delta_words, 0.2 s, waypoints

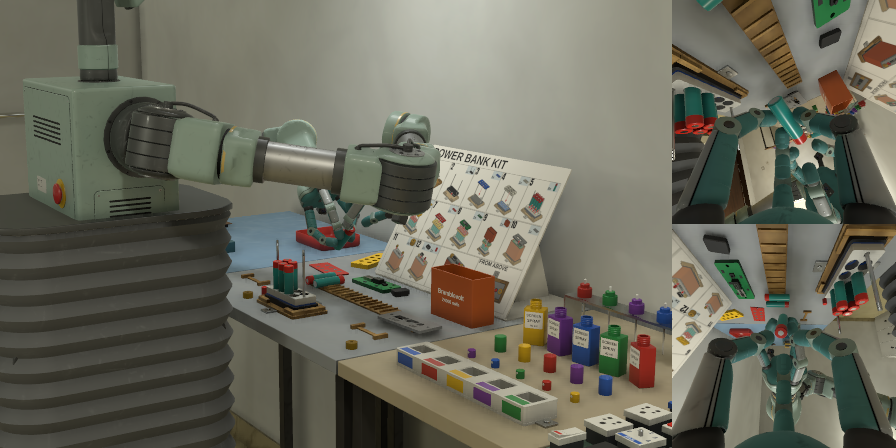R 35 408 2056, -36 72 59, -93 -34 -16, 26, tips 0 -21 147, 19 10 147, -18 10 146. L 5 454 2100, 36 72 -59, 83 3 55, 19, tips 0 20 147, 13 -10 145, -13 -10 145. Base. Camera 577, 0 20 98, 100 1 0

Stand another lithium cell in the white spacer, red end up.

R right 2 down 3 away 5 cw 1 tipleft 1 open 1i500500500m500499500 L up 2 near 1 cw 2 tipright 3 close 15t500492497i497504498m503504498 B500500500
